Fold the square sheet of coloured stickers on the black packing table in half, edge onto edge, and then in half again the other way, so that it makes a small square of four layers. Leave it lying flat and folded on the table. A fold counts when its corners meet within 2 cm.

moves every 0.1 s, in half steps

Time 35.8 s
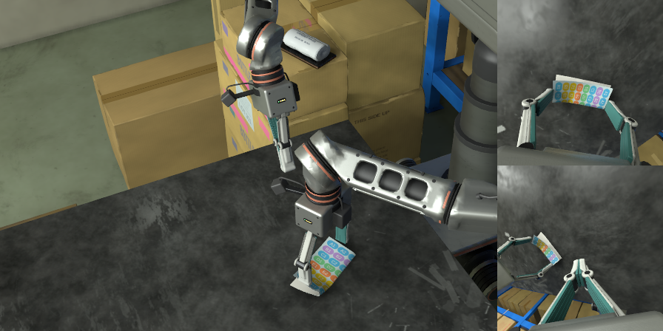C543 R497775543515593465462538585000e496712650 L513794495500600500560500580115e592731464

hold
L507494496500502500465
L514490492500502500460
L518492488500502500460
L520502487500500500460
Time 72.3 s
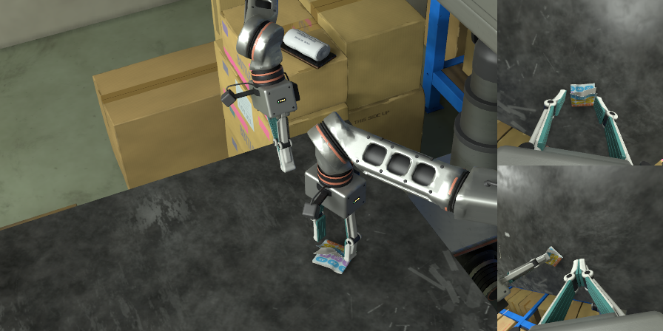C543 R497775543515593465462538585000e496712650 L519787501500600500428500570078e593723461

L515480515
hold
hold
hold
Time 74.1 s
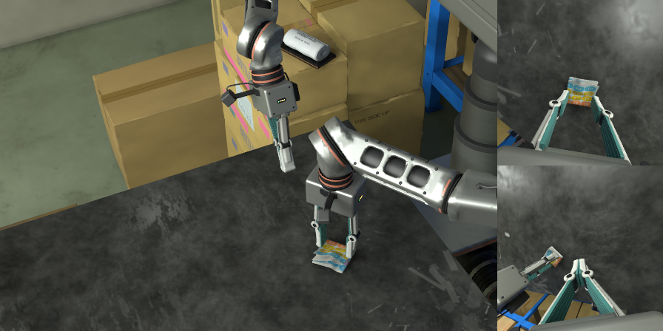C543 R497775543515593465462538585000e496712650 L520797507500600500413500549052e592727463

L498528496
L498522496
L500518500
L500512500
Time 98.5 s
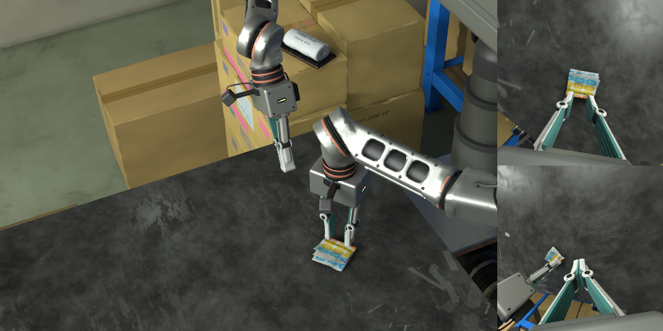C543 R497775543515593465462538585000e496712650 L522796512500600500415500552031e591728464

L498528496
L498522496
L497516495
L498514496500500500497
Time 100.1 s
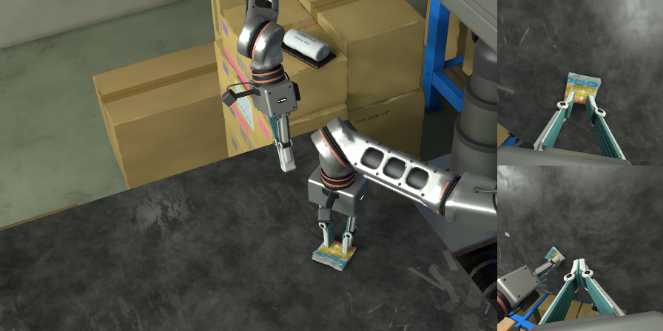C543 R497775543515593465462538585000e496712650 L521800511501600500414500551028e591732465

L502480499
L503464501
L504452503
L502450504
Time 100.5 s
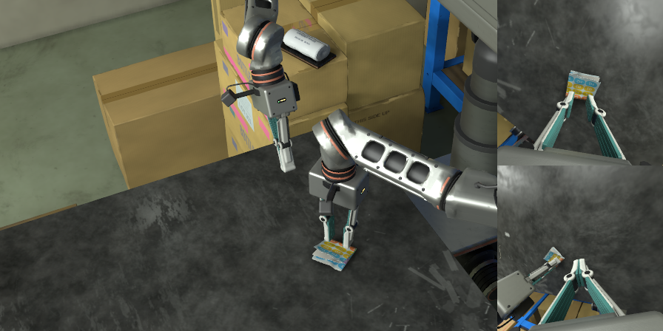C543 R497775543515593465462538585000e496712650 L521794511500600500414500551029e591729464

L501464502
hold
hold
L500498500
hold
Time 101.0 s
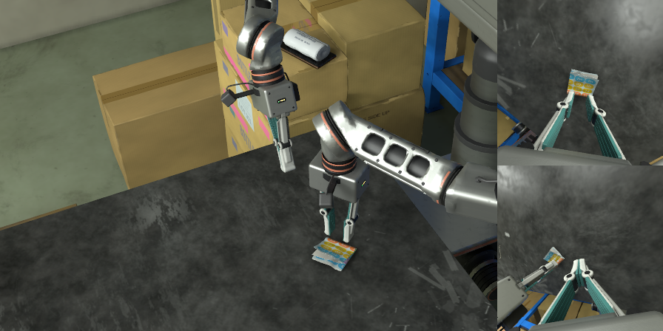C543 R497775543515593465462538585000e496712650 L522791511500600500414500551029e591726463

hold
L500500500500544500509
L500500500500588500500e503524505
L501500502500622500500
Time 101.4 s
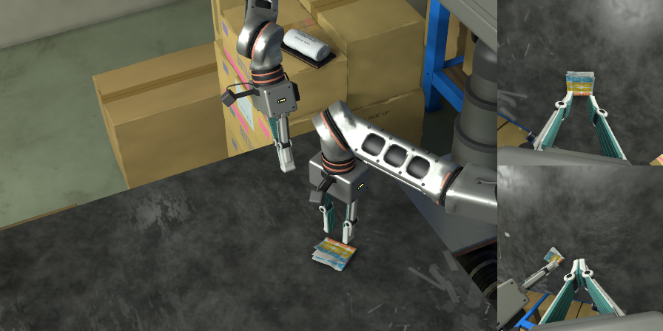C543 R497775543515593465462538585000e496712650 L522791511500600500432500573038e591727463

L501502502500634500500
L500500500500638500500
L500500500500638500500e504536511
L498500501500638500500
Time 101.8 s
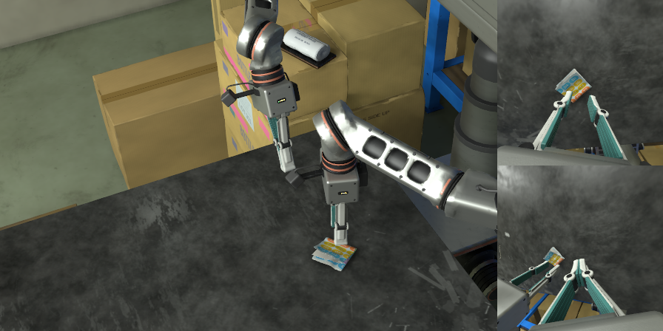C543 R497775543515593465462538585000e496712650 L522791512500600500502500600038e591732465

L498504501500632500500
L496512502496596502500
L496522502495554503500
L496528502493522504500
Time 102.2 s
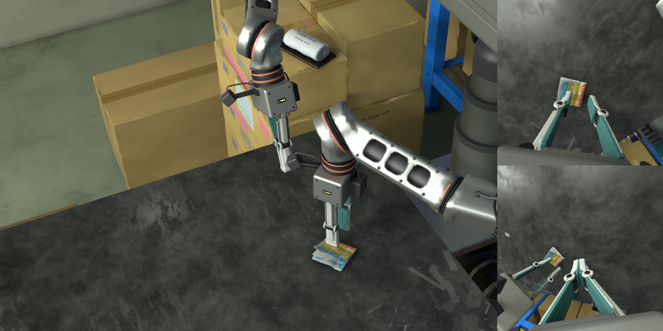C543 R497775543515593465462538585000e496712650 L521793512499600499551502586038e592737467

L496530500495506503500
L496530497
L497528495
L498526496
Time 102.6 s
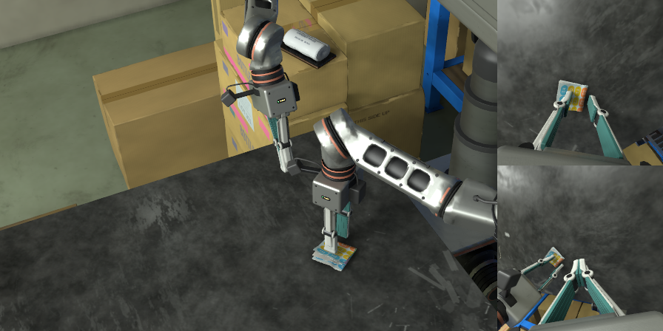C543 R497775543515593465462538585000e496712650 L521798511498600497552504586038e592740468

L498524496
L499522498
L499520498
L500516500
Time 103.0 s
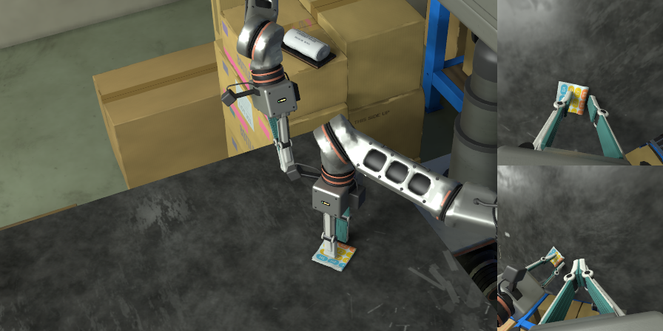C543 R497774543515593465462538585000e496712650 L520800511498600497552504586038e593742468

L500516500
hold
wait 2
L499516498
L498516496498500501496
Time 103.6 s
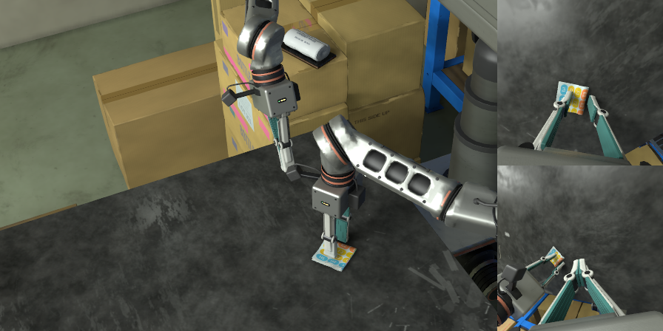C543 R497775543515593465462538585000e496712650 L520800511498600497552503585038e593742468

L499516498
L500516500498500501492
L501516502
L503516501496498502495
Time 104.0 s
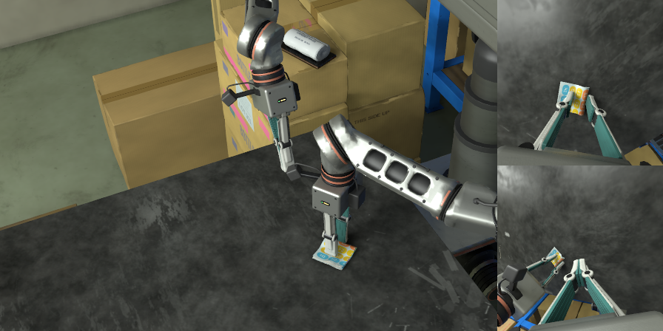C543 R497775543515593465462538585000e496712650 L520800511498600497552503585027e592742469

hold
L504516503498500501496
hold
hold
hold
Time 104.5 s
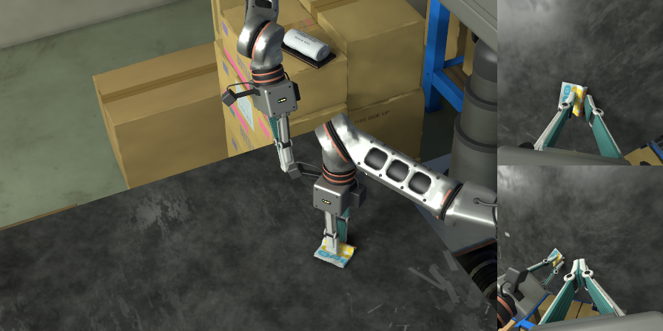C543 R497775543515593465462538585000e496712650 L521800512497600496552505585022e593742469

L502506499
L501498497
L500490496
L499480494502500499509
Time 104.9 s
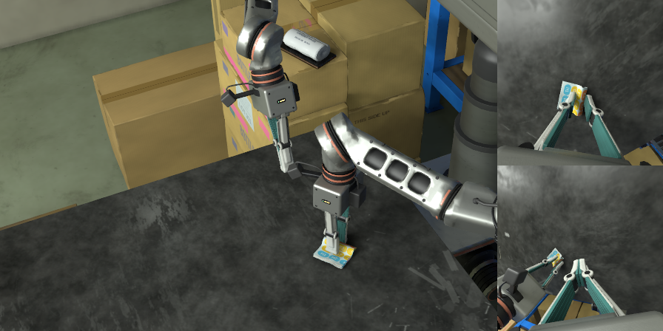C543 R497775543515593466462538585000e496712650 L521800511498600496552505585022e592741468

L500470496
L500464500504500498513e494482494
L502460504e493480495
L504460507504500498500e493480495
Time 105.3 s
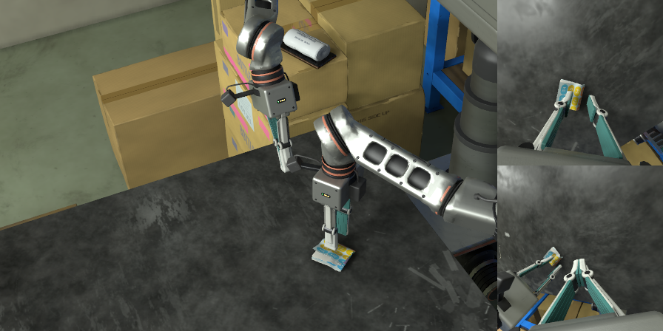C543 R497775543515593465462538585000e496712650 L521794511498600498552503585035e592739467

L503470505
hold
hold
hold
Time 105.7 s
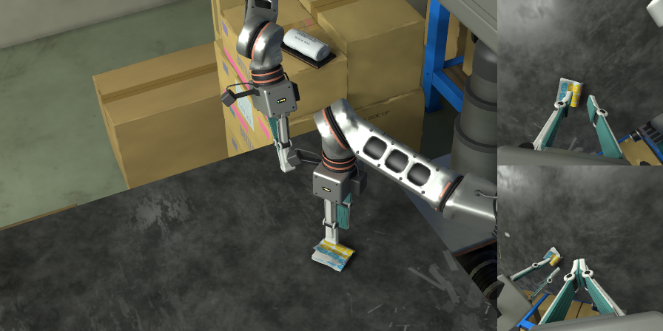C543 R497775543515593465462538585000e496712650 L521791512499600498552502585035e591737467

L500500500502456499500
L500500500504412498491
L500500500504378498500e495472491
L500500500504366498500
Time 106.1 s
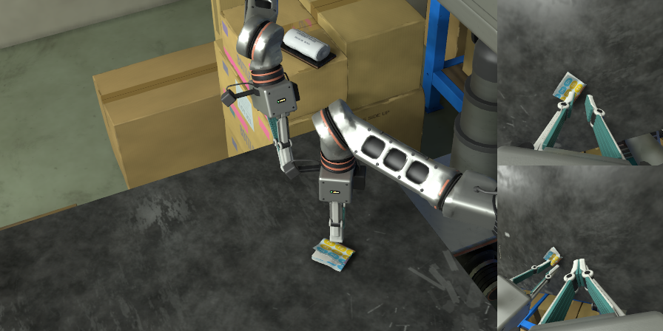C543 R497775543515593465462538585000e496712650 L521791512500600500508500600026e591734466

L500500500502362499500
L500500500500362500500
L500500500500362500500e498474492
L501502497500368500500
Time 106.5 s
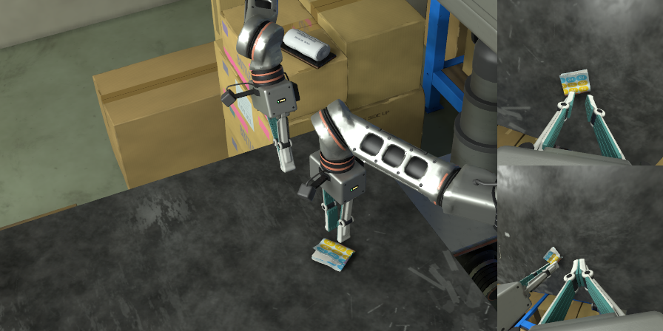C543 R497775543515593465462538585000e496712650 L521791512500600500436500577026e590728464

L502514495500404500500
L500526488500446500500
L501532490
L501532493
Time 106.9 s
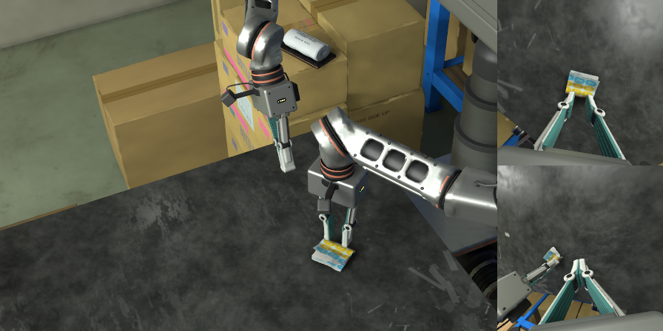C543 R497775543515593465462538585000e496712650 L521795511501600500414501552026e591728464

L499526494
L497520495
L497518495
L495516496
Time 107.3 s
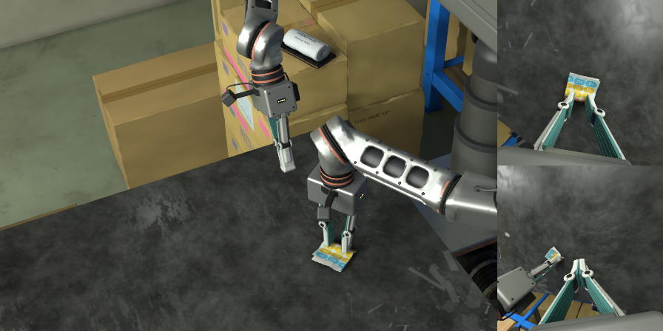C543 R497775543515593465462538585000e496712650 L521798510501600500414500552026e591730464

L497516495
L498514496
L499516498
L500516500
